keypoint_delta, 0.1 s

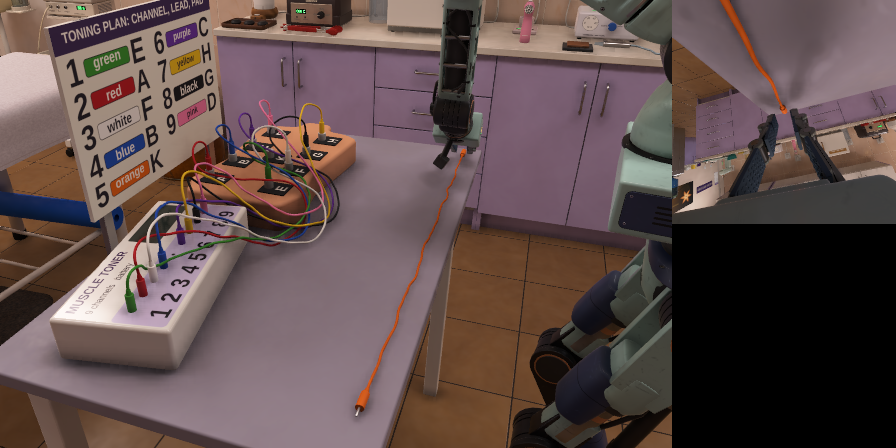R 295 508 1272, 26 57 78, -95 0 32, 25. Base. Camera 549, 0 49 87, 100 1 0

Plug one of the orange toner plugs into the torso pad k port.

R508511522493501502504501498 B500500500
